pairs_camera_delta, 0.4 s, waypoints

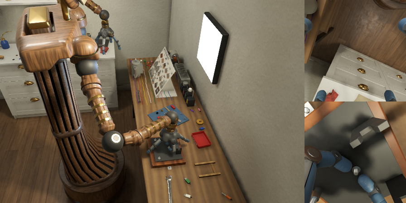R 110 311 1659, -2 77 64, 36 61 -71, 24, tips 0 -22 162, 144 0 160, 0 22 163, -146 0 157. L -395 -484 2178, -2 77 64, -17 63 -76, 195, tips 0 110 179, 110 0 179, 0 -110 179, -110 0 179. Base. Camera 2166, 2 -77 -64

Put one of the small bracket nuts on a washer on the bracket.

R: position x=+0 y=-20 z=-17 rotation rx=+0.3 ry=-0.7 rz=-0.1 grip=-13 thumb thumb_x=+0 thumb_y=+4 thumb_z=-3 index index_x=+0 index_y=+0 index_z=-1 middle middle_x=+0 middle_y=-7 middle_z=-4 ring ring_x=+3 ring_y=+0 ring_z=+3 | L: position x=+0 y=+0 z=+0 rotation rx=+0.0 ry=-0.3 rz=-0.4 | base forward=+0 left=+0 turn_left=+0.0
